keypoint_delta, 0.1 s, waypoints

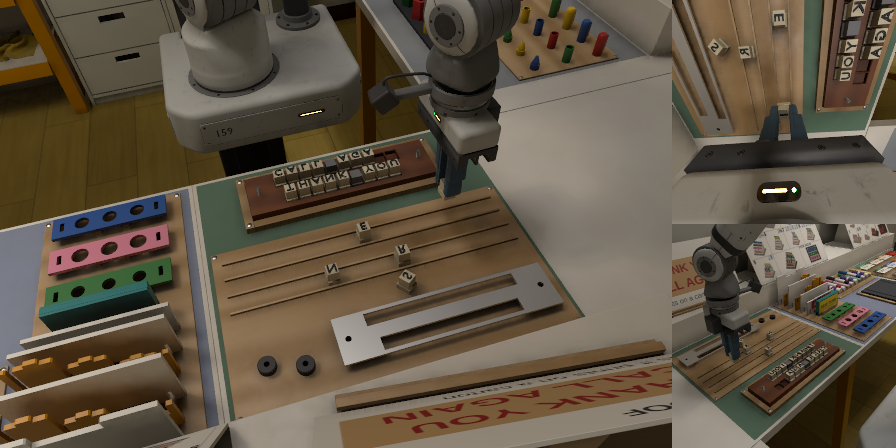R 113 474 477, 0 100 -1, -29 1 96, 14. Camera 1349, -5 75 66, 100 6 0

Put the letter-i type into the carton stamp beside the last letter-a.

R469498542494501514502501488
